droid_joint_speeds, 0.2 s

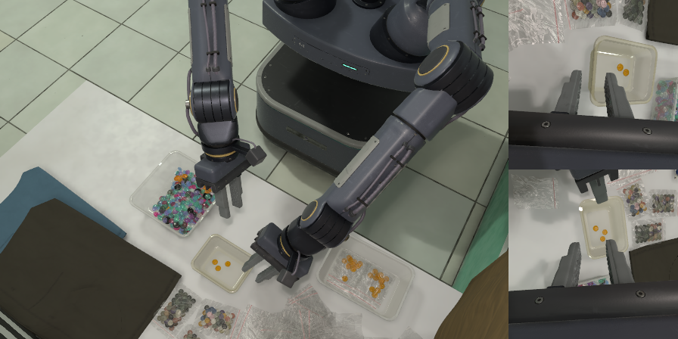R joints -9 65 17 62 -33 40 -54, 665 43 169, 32 32 -89, 95 -8 32, 28. L joints 10 72 11 55 -2 30 -6, 721 135 65, 41 -40 -82, 0 -90 44, 26. Torso joints 113. Camera 961 305 968, -42 -29 -86, -55 83 -1

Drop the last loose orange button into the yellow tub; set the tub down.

[0.00, 0.00, 0.00, 0.00, 0.00, 0.00, 0.00, 0.74, 0.07, -0.47, 0.02, 0.44, 0.02, 0.03, 0.01, 0.76, 0.000]
